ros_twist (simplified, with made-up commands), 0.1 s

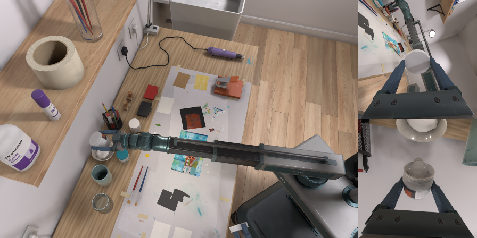R 808 -764 154, 76 -60 -26, 62 78 1, 66. L 486 -140 216, -26 -97 0, -25 7 97, 66. Camera 741 -158 1252, -25 -41 -88, -87 50 1

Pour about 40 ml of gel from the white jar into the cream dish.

right_twist: {linear: {x: -0.071, y: 0.069, z: -0.149}, angular: {x: 0.40, y: 0.56, z: 0.00}}
right_gripper: {position: 0.056}
left_twist: {linear: {x: 0.000, y: 0.000, z: 0.000}, angular: {x: 0.00, y: 0.00, z: 0.00}}
left_gripper: {position: 0.056}
